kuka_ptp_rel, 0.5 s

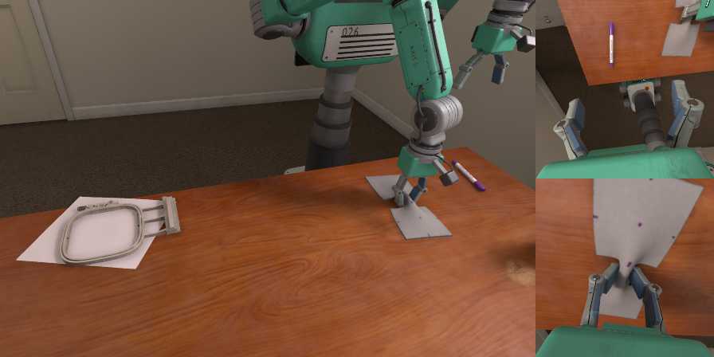R joints 124 -15 7 90 4 -33 26, 535 -142 13, 0 0 -100, -23 -97 0, 17. L joints 149 0 37 101 -23 -55 46, 448 70 237, 0 0 -100, 0 -100 0, 116. Torso joints 224. Camera 969 -706 504, -74 34 -58, 39 92 5

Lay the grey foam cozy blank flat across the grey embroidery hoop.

R: PTP_REL {A1 6.31, A2 0.92, A3 0.99, A4 2.30, A5 0.17, A6 -3.88, A7 -0.35}
R: GRIP(6.0)
L: PTP_REL {A1 0.12, A2 0.02, A3 0.02, A4 0.17, A5 0.00, A6 0.08, A7 0.06}
